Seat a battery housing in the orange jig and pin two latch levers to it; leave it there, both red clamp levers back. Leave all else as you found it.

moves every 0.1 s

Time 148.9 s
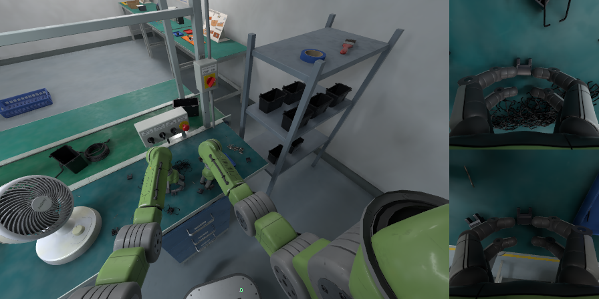C549 R486697366500600500569500572023t518480630i518519630m482519630r482481630e522624298 L437697358500600500402500479020t518519631i518482631m482483630r482518631e445629281 E486549

Rr500504501 Lt500498500i500504500m500504500r500495500
Rt500504501i500496501m500496501r500504501 Lt500497500r500497500
Rt500504500 Lt500500499i500501499
Rt500499500r500501500 Lt500499498i500505497m500503498r500497498
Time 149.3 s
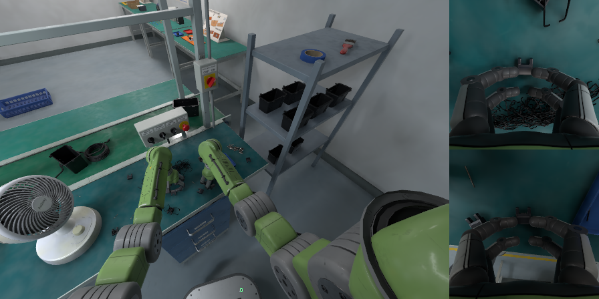C549 R486696367500600500569500572017t518483631i518516631m482514631r482485631e522624299 L437696358500600500402500479017t518518630i518485631m482486630r482514631e445629281 E486549

Rt500501498i500495497m500497498r500503498 Lt500498498i500506497m500505498r500496497
Rt500502497i500494496m500496497r500504497 Lt500496499i500506498m500505498r500495498
Rt500504498i500494497m500495497r500505497
Ri500494498m500496499r500503499
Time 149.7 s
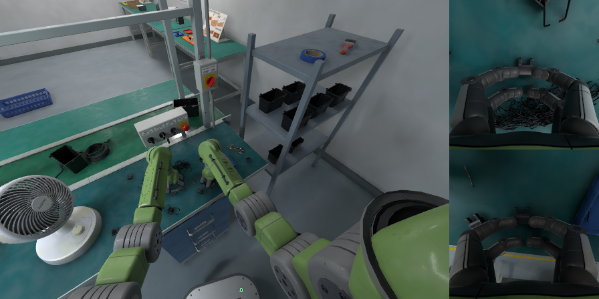C549 R486697366500600500569500572017t518482630i518515630m482510628r482489628e522624299 L437696358500600500402500479017t518518631i518485631m482491628r482509628e445629281 E486549

Rm500498500 Li500506497
hold
R500499499 Li500505498m500499501r500501501
R500498499 L500499499t500497499r500502501
R500497499i500495498r500500501 L500498499t500498499i500504498m500498501
R500495499t500503499m500501501r500499501 L500495499m500498501r500502501
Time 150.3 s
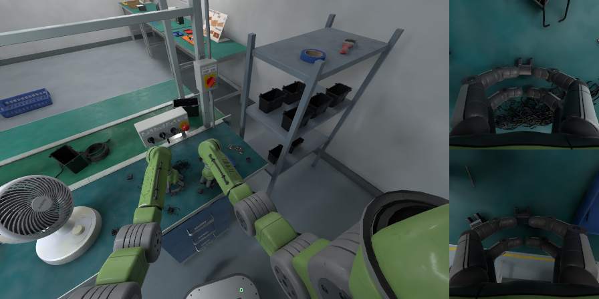C549 R486696366500600500569500572017t518482631i518515631m482509628r482490628e522624298 L437696358500600500402500479017t518518631i518485631m482490629r482510629e445629281 E486549

R500493499 L501492499t500499499i500503499m500498501r500502501
R501489499i500496498m500502501 L501489499m500498501r500502501
R501486499t500502499r500498501 L500486499i500502499
R500481499i500497499m500502501 L500481499
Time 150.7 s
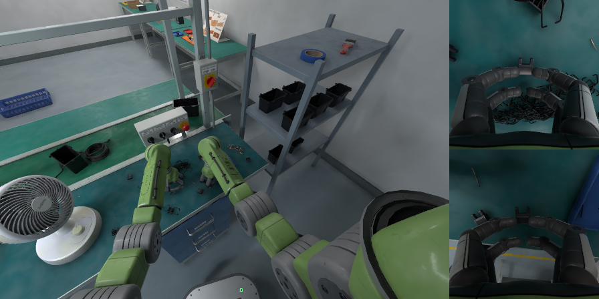C549 R486692366500600500569500572016t518482631i518515631m482510629r482489629e522623298 L437692358500600501402500479017t518518631i518485631m482488630r482512630e445628280 E486549

R500480499i500498499m500502501r500498501 L500480499t500498499i500503498m500501499r500499499
R500486499e500499501 L500486499t500497499i500504498m500502499e500495503
R501495499500500500500 Li500505498r500498499
Ri500497498m500499500r500501500 Lt500495498i500506498m500503499r500497499
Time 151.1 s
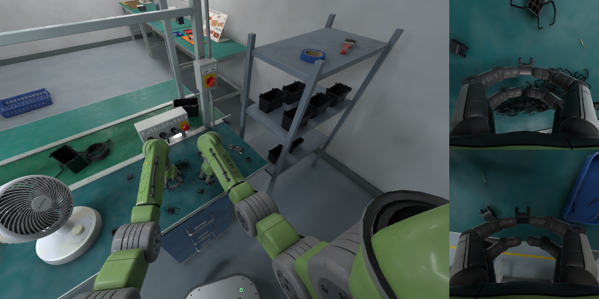C549 R486686366500600500569500572017t518482631i518515631m482512630r482487630e522622298 L437686358500600501402500479017t518518631i518486631m482489629r482511629e445627281 E486549

Rt500503499i500496498m500499499r500501499
R500497499t500504499i500494498m500497499r500503499 Lm500501500r500499500
R502482497 L501495499t500497499i500505498m500499501r500501501
R504469495500498500500t500504498 L501490499
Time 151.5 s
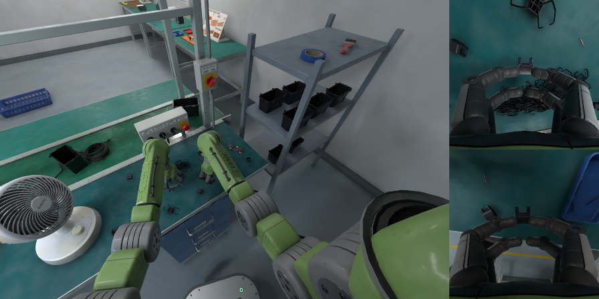C549 R486685366500600500569500572016t518482631i518515631m482510629r482489629e522621297 L437686358500600500402500479016t518517631i518485632m482491629r482509629e445627280 E486549

R506470493500487500500i500495497r500500501 L501486498t500498499i500504498m500498501r500502501
R506479493500476500500i500496498m500501501r500499501 L501485498
R506484493500470500500t500503499m500502501r500498501 L500484497
R506486493499467500500t500502499i500496498 L501483496i500503498r500501500
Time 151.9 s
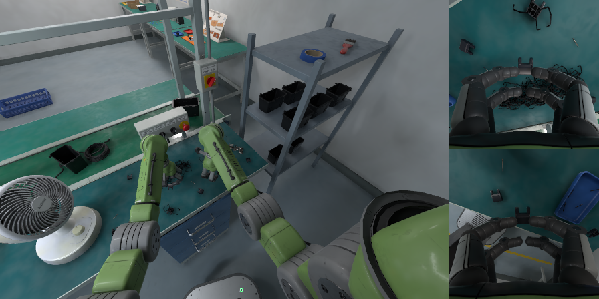C549 R489673364500600501545499589016t518483631i518515632m482510630r482489630e524620295 L437680358500600501402500479016t518518631i518485632m482489630r482511630e445625280 E486549

R507487492499466499500 L501481495m500499500
R508487492500467499500i500497498r500499500 L502481493
R508487491500467500500m500501500e504504495 L502482492499499500500t500499499
R508486490499467500500e504504497 L502482492i500503499r500501501
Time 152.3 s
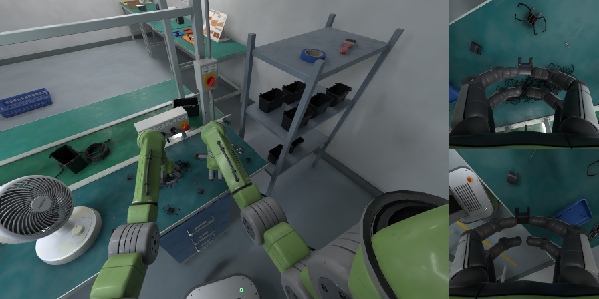C549 R492668360500600501495499600016t518483631i518515631m482511630r482488630e526621292 L438672355500600501402500478016t518518631i518485631m482489630r482512630e445623279 E486549

R509487490499467500500i500497499 L503482492
R509487491499467500500 L503483491t500498499i500503499r500499500
R508487490499467499500 L502483491i500504498m500501500e501496497
R508486491500467499500 L502482491e500497498
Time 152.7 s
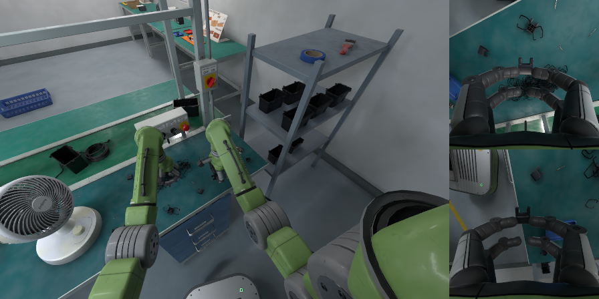C549 R495663356500600500448500585016t518483631i518515632m482512630r482488630e528622290 L439665352500600500402500478016t518518631i518485631m482489630r482512630e445621277 E486549

R508487490500467500500i500496498e501500499 L502482491500499500500e501494497
R508487490499467500500 L503483491i500503499
R509487490499467500500 L503483491m500499500r500501500
R509487491500467500500 L502483491
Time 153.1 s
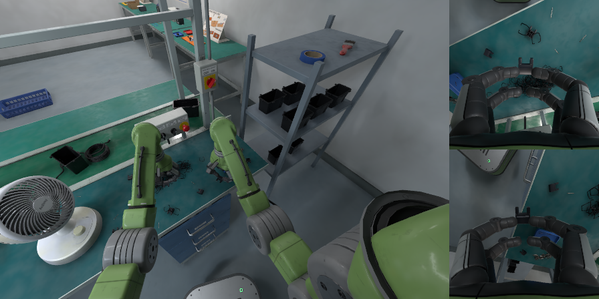C549 R499658353500600500413500549016t518483631i518515632m482512630r482488630e530622287 L440658348500600501403500477016t518518631i518486631m482489630r482511630e446619274 E486549

R508487491500467500500 L502484491
R508487490500468499500 L503485492
R508487490499469499500 L502487493499499500500
R507488491499470500500 L502489494i500503498
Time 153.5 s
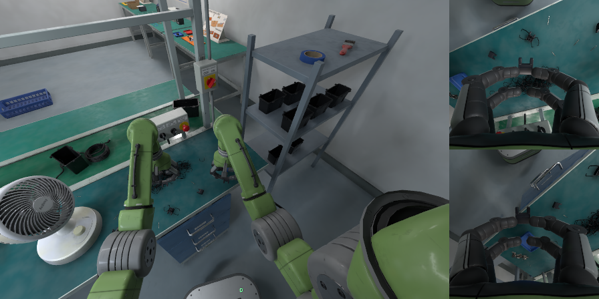C549 R502653349500600500400500509016t518483631i518515632m482512630r482488630e532617283 L441652346500600501403500477016t518518631i518486632m482488630r482512630e446615272 E486549

R505490493500477500500 L501491495m500501500r500499500
R504493496500484500500 L501494496i500504498
R502497498500492500500
R501499498 L501498499
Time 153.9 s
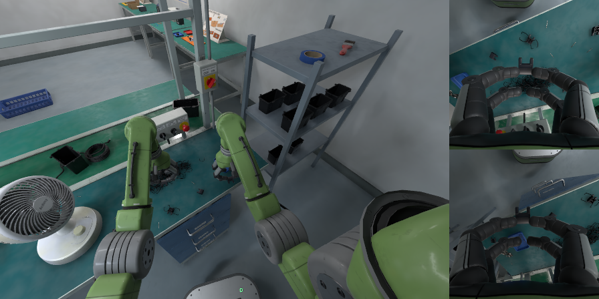C549 R504649347500600500403500477016t518483631i518515632m482512630r482488630e533615282 L441649344500600500403500476016t518518631i518486631m482489630r482511630e446613272 E486549

Re500494500 Le500485496
R500499499 L500499499i500503499m500499500r500501500
R500499499500500500500
hold
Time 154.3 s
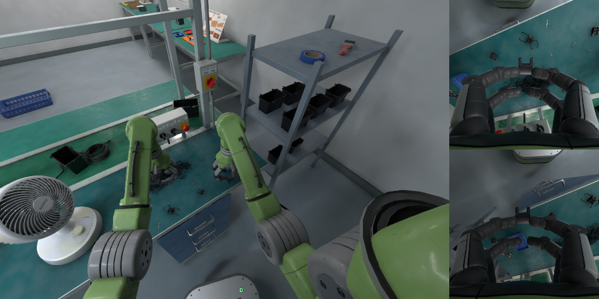C549 R504649347500600500403500477016t518483631i518515632m482512630r482488630e533614281 L441649344500600500403500476017t518518631i518486631m482489630r482512630e446609270 E486549

hold
Li500503498 B496504502
Lm500501500r500499500 B490511504
Li500504498 B482519507
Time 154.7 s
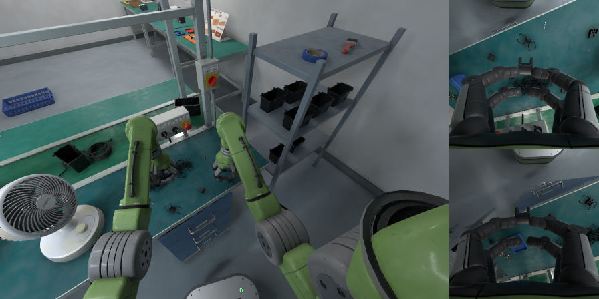C549 R504650346499600499403499477016t518483631i518515632m482512630r482488630e532614279 L441649343500600499403499476017t518518631i518486631m482488630r482512630e445609268 E486549

Lt500497499 B475526510
B468533513
B462539515
Lt500498499i500503498m500499500r500501500 B458543516
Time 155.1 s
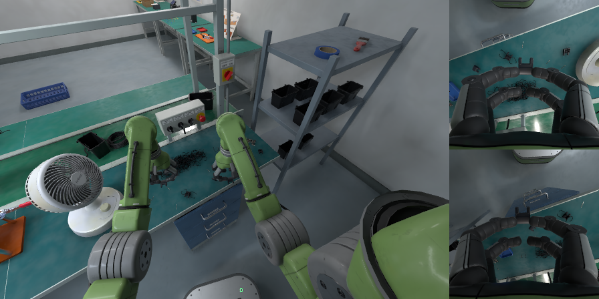C549 R504649346500600500403500477016t518483631i518515632m482512630r482488630e535614283 L441649343500600500403500476016t518518631i518485631m482489630r482511630e448609273 E486549

Li500503499 B456545518
B454547519
B453548519
B454547518
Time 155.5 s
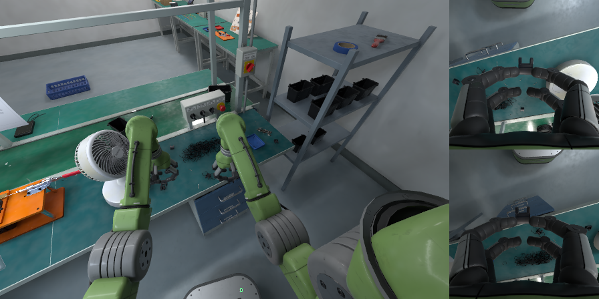C549 R504649347500600499403500477016t518483631i518515632m482512630r482488630e536614284 L441649344500600500403500476016t518518631i518485632m482488630r482512630e449609273 E486549

B456545517
B459542516
B463537515
R502500501 B469532513
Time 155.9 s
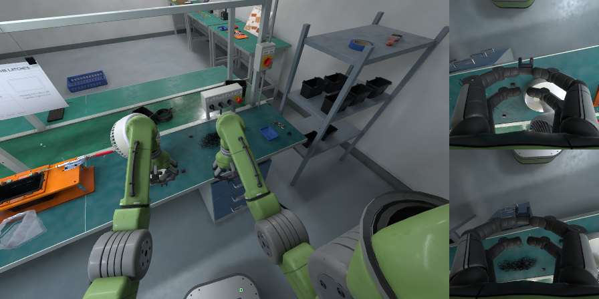C549 R504649348500600500403500477016t518483631i518515632m482512630r482488630e536614284 L442649345500600500403500476016t518518631i518485632m482488630r482512630e449609274 E486549

B475526510
B483518507
B490510504
B497505502
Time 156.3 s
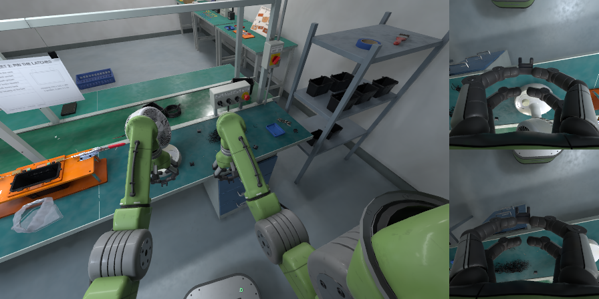C549 R505649348500600500403500477016t518483631i518515632m482512630r482488630e534614283 L442649345500600500403500476016t518518631i518485632m482488630r482512630e448609272 E486549

B501508502
B503517503
B504528505
B504538507
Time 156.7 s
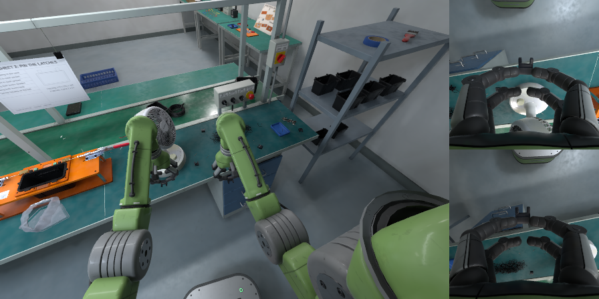C549 R503649347499600499403499477016t518483631i518515632m482512630r482488630e533614280 L440649344499600500403499476016t518518631i518485632m482488630r482512630e446609270 E486549

B505547509
B506554510
B506558511
B507561512
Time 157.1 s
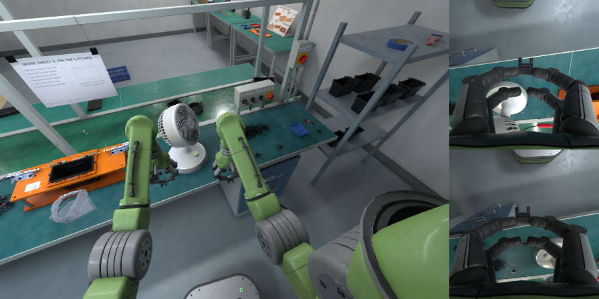C549 R504649347500600499403500477016t518483631i518515632m482512630r482488630e537614281 L441649344500600500403500476016t518518631i518485632m482488630r482512630e450609271 E486549

B507562512
B507561512
B506558512
B506554511
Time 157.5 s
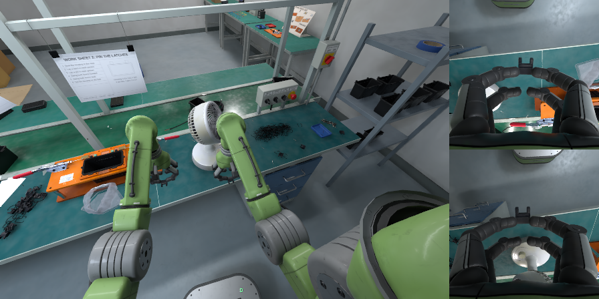C549 R504649347500600500403500477016t518483631i518515632m482512630r482488630e537614281 L442649344500600500403500476016t518518631i518485632m482488630r482512630e450609271 E486549

B506548509
B505540507
B503530506
B502520504
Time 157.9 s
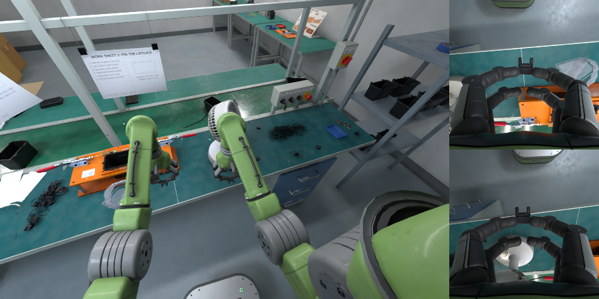C549 R505649347500600500403500477016t518483631i518515632m482512630r482488630e536614281 L442649344500600500403500476016t518518631i518485632m482488630r482512630e450609271 E486549

B502510502
B503505501
B508509502
B516518504
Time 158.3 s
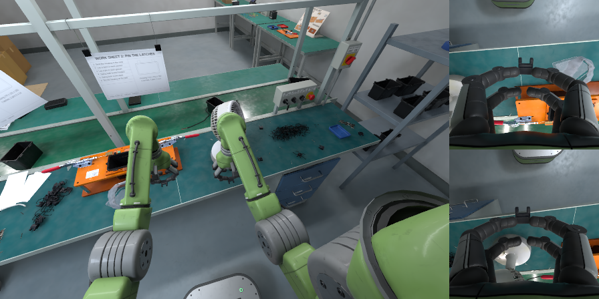C549 R504649347499600500403499477016t518483631i518515632m482512630r482488630e532614282 L441649344499600500403499476016t518518631i518485632m482488630r482512630e445609271 E486549

B524526506
B530534508
B535540509
B539545510
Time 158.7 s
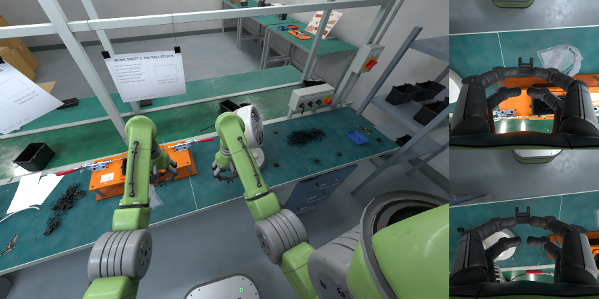C549 R504649347500600499403500477016t518483631i518515632m482512630r482488630e536614280 L441649344500600500403500476016t518518631i518485632m482488630r482512630e449609269 E486549

B542548510
B543549511
B543549511
B542548511
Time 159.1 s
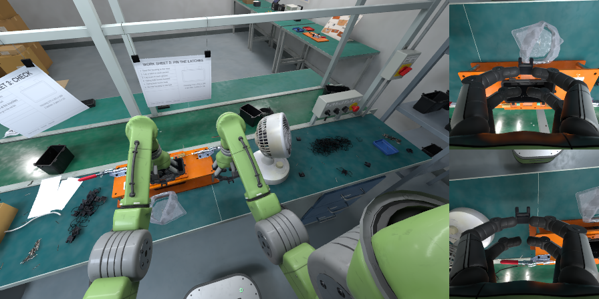C549 R504649347500600499403500477016t518483631i518515632m482512630r482488630e536614279 L441649344500600500403500476016t518518631i518485632m482488630r482512630e450609269 E486549

B540545510
B536540509
B530534507
B524527506
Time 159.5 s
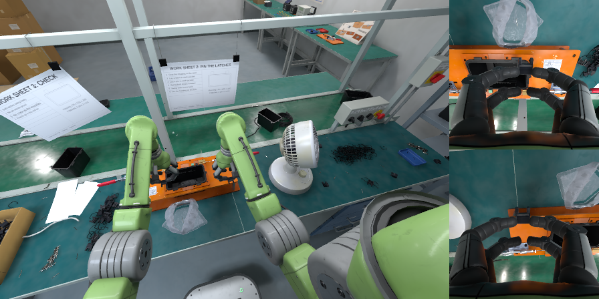C549 R505649347500600499403500477016t518483631i518515632m482512630r482488630e535614280 L442650344500600500403500476016t518518631i518485632m482488630r482512630e448609269 E486549

B517519505
B509511503
hold
hold
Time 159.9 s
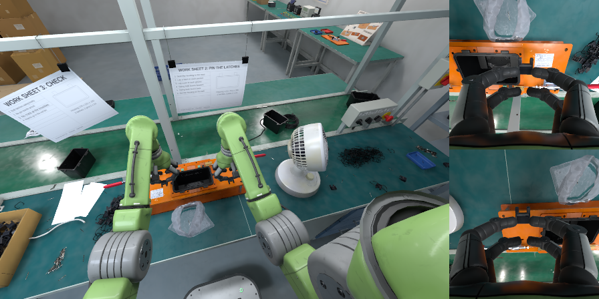C549 R505649347500600500403500477016t518483631i518515632m482512630r482488630e534614280 L442649344500600500403500476016t518518631i518485632m482488630r482512630e447609270 E486549

hold
hold
hold
hold
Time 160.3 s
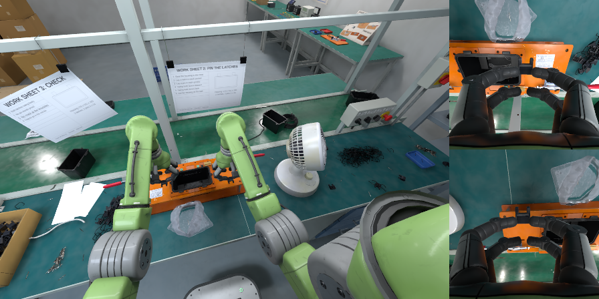C549 R504649347500600499403500477016t518483631i518515632m482512630r482488630e533614281 L441649344500600500403500476016t518518631i518485632m482488630r482512630e446609270 E486549

hold
hold
hold
hold
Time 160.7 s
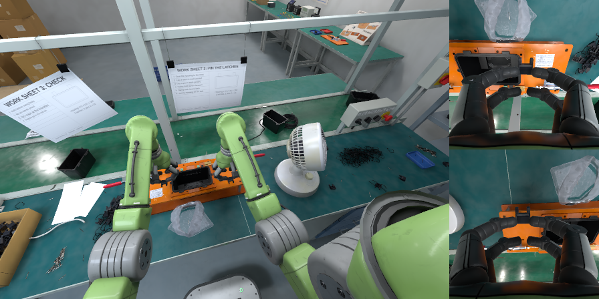C549 R504649347500600500403500477016t518483631i518515632m482512630r482488630e533614281 L441649344500600500403500476016t518518631i518485632m482488630r482512630e446609270 E486549

R507499508 L502504514
R515500517 L504510530e500495527
R521500524e503493514 L505514541
R525500528e505490517 L506516546e501497521
